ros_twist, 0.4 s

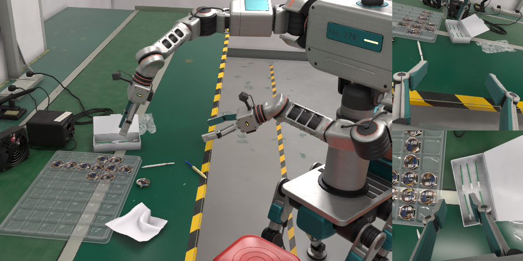R 755 -454 844, 32 -18 -93, -49 -87 0, 46. L 529 -260 844, 59 -69 -42, -76 -65 1, 112. Camera 1524 866 1586, -57 -69 -44, -78 63 2

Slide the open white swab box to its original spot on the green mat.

right_twist: {linear: {x: -0.024, y: 0.013, z: 0.098}, angular: {x: 0.00, y: -0.02, z: 0.00}}
right_gripper: {position: 0.070}
left_twist: {linear: {x: 0.000, y: 0.000, z: 0.000}, angular: {x: 0.00, y: 0.00, z: 0.00}}
left_gripper: {position: 0.112}
